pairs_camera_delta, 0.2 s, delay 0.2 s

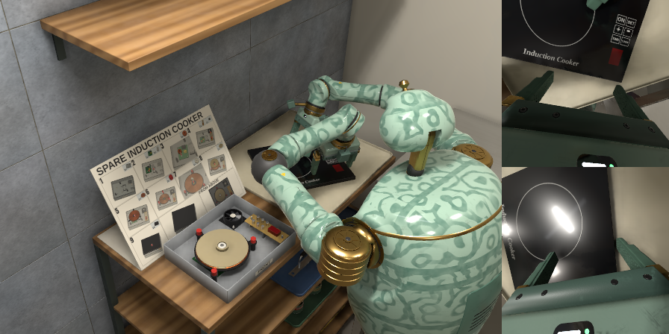R 165 -72 1812, -33 88 33, -39 -45 81, 108. L 248 -2 1630, -10 61 79, 95 -19 26, 110. Base. Camera 1079, 1 -79 -61

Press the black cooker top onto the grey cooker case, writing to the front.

R: position x=+0 y=-13 z=-10 | L: position x=-79 y=-25 z=+22 rotation rx=+4.6 ry=+3.1 rz=-1.8 | base forward=+0 left=+0 turn_left=+0.0
